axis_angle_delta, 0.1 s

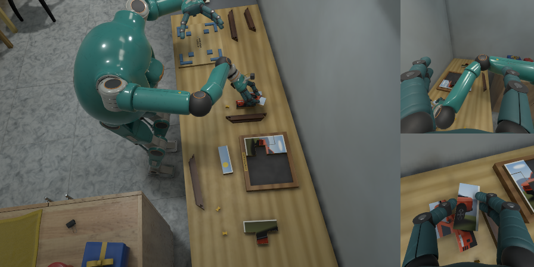R 624 -53 83, 67 -24 -70, -19 -97 15, 36, tips 0 -27 146, 12 22 146, -12 29 147. L 389 -25 471, 34 -93 -15, -94 -34 -6, 126, tips 0 75 145, 12 -74 147, -12 -74 147. Base. Camera 490 -874 1228, -9 48 -87, 100 6 -7

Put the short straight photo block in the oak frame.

right position: 1.8 -4.5 0.0; rotation: -0.02 -0.14 0.99 3.6; gripper: 2.1; thumb: 0.0 0.4 -0.1; index: 0.0 0.1 0.0; middle: 0.0 -0.6 -0.1
left position: 0.0 0.0 0.0; rotation: 0.10 -0.82 -0.56 0.1
